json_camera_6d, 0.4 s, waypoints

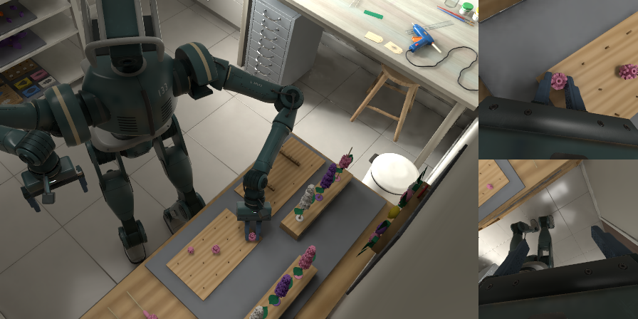R -453 95 1096, -8 57 81, -85 38 -35, 110. L 43 259 1456, -4 92 38, -100 -1 -10, 24. Base. Camera 1369, 8 -57 -82
{"right": {"position": [-0.453, 0.095, 1.096], "rotation": [0.514, 0.725, -0.459, -0.854, 0.382, -0.354], "gripper": 0.110}, "left": {"position": [0.043, 0.259, 1.456], "rotation": [0.088, 0.382, -0.920, -0.995, -0.006, -0.098], "gripper": 0.024}, "base": [0.000, 0.000, 0.000]}

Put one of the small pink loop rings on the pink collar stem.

{"right": {"position": [-0.453, 0.095, 1.096], "rotation": [0.514, 0.725, -0.459, -0.854, 0.382, -0.354], "gripper": 0.110}, "left": {"position": [0.051, 0.233, 1.428], "rotation": [0.088, 0.383, -0.920, -0.995, -0.005, -0.097], "gripper": 0.020}, "base": [0.000, 0.000, 0.000]}
